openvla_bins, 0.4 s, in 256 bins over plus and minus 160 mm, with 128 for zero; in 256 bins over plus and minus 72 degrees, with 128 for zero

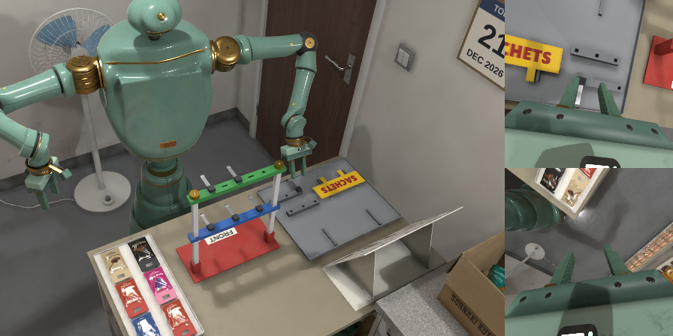R -593 87 1554, -6 71 70, -16 68 -71, 55. L 176 24 2035, 11 94 33, -86 26 -44, 36. Base. Camera 1543, 7 -71 -70

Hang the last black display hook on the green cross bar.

128 128 128 128 128 128 127 132 148 149 129 131 124 83 128 128 128
